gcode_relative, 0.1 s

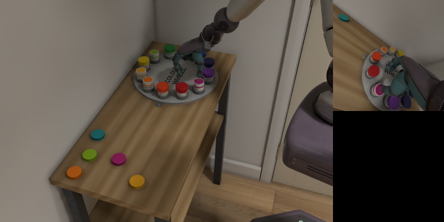R 561 -114 89, 0 0 -100, 99 17 0, 52, tips 14 14 125, 24 80 125, 6 81 125, -10 40 66, -22 39 59. Base. Camera 11 785 848, 44 -60 -66, -83 -56 -4

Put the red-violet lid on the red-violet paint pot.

G91 G1 X0.3 Y23.3 Z-0.2 A0.0 B0.0 C0.0 S53.0
